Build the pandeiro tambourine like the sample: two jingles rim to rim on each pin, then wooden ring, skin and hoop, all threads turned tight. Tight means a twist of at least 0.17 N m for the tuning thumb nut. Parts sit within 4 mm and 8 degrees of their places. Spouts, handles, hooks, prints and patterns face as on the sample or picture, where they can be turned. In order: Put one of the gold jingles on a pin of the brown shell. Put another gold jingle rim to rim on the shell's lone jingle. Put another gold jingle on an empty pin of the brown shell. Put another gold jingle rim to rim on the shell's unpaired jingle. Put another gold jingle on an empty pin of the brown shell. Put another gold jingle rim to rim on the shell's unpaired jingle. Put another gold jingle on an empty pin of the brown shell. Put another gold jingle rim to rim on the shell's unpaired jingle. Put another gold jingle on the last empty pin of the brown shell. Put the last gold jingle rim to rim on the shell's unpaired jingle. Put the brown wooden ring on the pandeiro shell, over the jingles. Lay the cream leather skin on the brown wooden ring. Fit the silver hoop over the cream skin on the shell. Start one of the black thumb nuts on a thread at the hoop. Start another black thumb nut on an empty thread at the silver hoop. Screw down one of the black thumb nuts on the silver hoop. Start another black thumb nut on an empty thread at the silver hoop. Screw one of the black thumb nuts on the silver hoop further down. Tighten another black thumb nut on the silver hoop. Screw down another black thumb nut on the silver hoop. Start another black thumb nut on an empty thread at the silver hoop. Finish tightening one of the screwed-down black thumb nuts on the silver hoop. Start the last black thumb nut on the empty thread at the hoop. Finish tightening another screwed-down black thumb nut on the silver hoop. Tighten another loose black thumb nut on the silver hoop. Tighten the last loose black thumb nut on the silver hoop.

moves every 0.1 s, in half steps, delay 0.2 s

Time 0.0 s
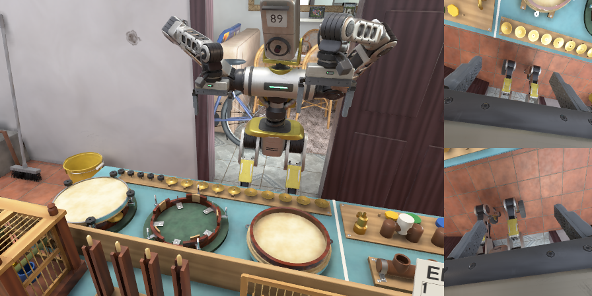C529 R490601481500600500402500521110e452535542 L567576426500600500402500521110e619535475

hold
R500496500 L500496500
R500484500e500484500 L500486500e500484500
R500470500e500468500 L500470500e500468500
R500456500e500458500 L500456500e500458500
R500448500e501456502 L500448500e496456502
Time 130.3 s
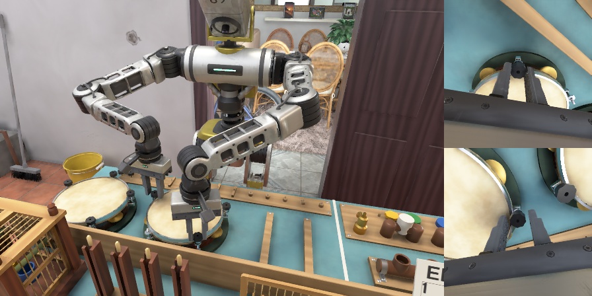C529 R448637413500600500407500536033e393577460 L484637371500600500400500497023e546564403

L501500496498596500500
L499500496498548500500
hold
hold
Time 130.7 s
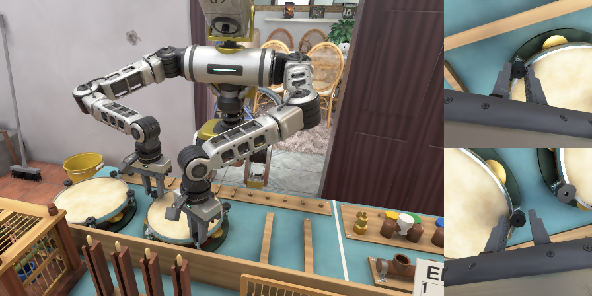C529 R448637413500600500407500536033e393577460 L485637371500600500430500572023e546564403

L500500498500500500511
hold
hold
L500500500498498500500
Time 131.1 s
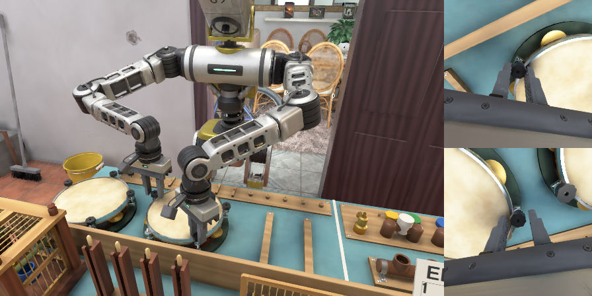C529 R448637413500600500407500536033e393577460 L485637371500600500435500576032e546565403

R500500500500500500467
hold
hold
hold
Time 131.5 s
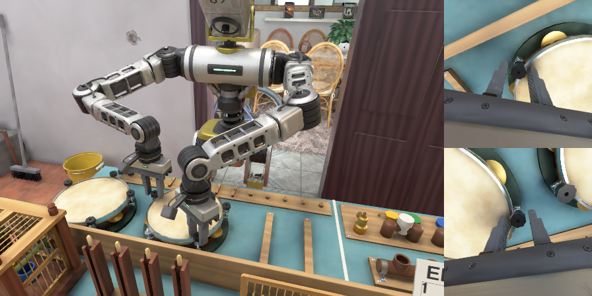C529 R448637413500600500407500536032e393577460 L485637371500600500435500576034e546564403

L500498500500492500500
L500498500500454500500
R500500500500508500500 L500500500500410500500
R500500500500546500500 L500500500500388500500
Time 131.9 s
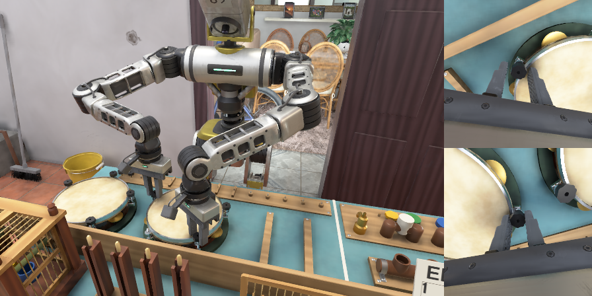C529 R448637413500600500407500536022e393577460 L485637371500600500433500574034e547564403

R500500500500590500500 L498500500500386500500
R500500500500612500500 L500500500500386500500e498492500
R500500500500616500500 L500500500500384500500
R500500500500618500500 L500500500500384500500
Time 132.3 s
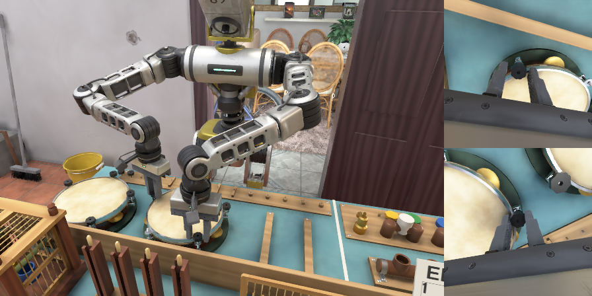C529 R448637413500600500424500565022e393578460 L484637371500600500401500511034e546564403

R500500500500618500500 L500502500500384502500
R500500500500618500500 L500500500500384502500
R500500500500618500500e502510501 L500500500500384500500
R500500500500618500500 L500500500500384500500
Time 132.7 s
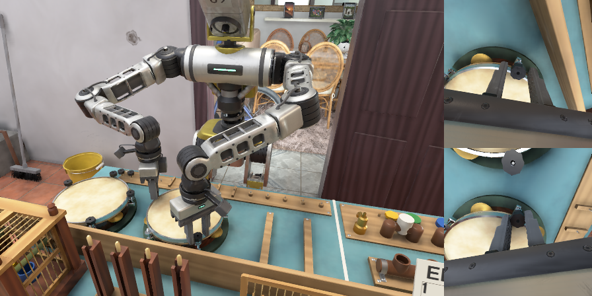C529 R448637413500600500499500600022e394581461 L484637371500600500426500433034e546563403

R500500500500616500500 L500500500500384500500e496494499
R500500500500616500500 L500500500500384500500
R500500500500618500500 L498500500500384500500
R500500500502618500500 L500500500500384500500
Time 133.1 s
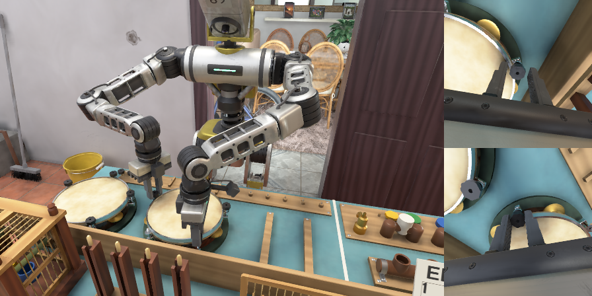C529 R448638413500600500575500567022e395584462 L485637370500600500501500400034e546563403

R500500500502618500500 L500500500500384500500
R500500500500618500500 L500500500500384500500
R500500500500616500500 L500500500500384500500
R500500500500616500500 L500500500500386500500e498490500
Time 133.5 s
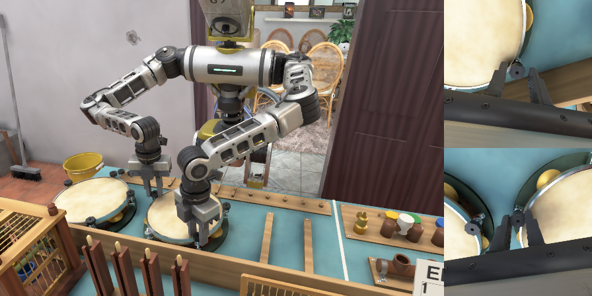C529 R448638413500600500599500487023e396588463 L485637370500600500576500435034e545562403

R500500500500618500500 L500500500500386500500
R500500500500618500500 L498498500500384500500
R500500500500618500500 L500500500500384500500
R500500500500618500500 L500500500500384500500
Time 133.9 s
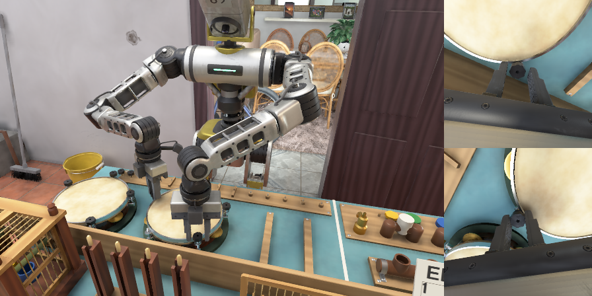C529 R448638413500600500555500417022e398592464 L484637370500600500599500513034e545561403

R500500500500610500500 L500500500500384500500
R500500500500570500500 L500500500500384500500
L500500500500392500500
L500500500500432500500
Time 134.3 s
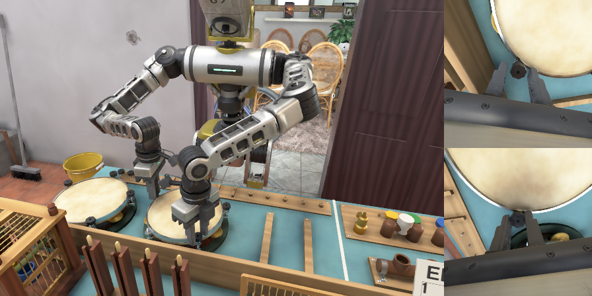C529 R448638413500600500475500403022e400597465 L484637370500600500556500583034e545560403

L500500500500474500500
hold
hold
R500500500500500500511 L500500500500500500467
